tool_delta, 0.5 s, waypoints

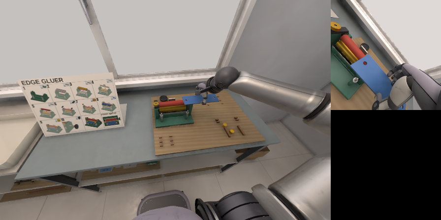R 168 374 400, -1 100 -2, -14 2 99, 32, tips 13 9 93, 13 70 92, 5 38 53, -9 36 47. Base. Head -8 49. Camera 1331, 0 75 66, 100 0 0

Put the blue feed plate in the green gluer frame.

R609492528501501499485t500514497i502487496m500500500r500500500
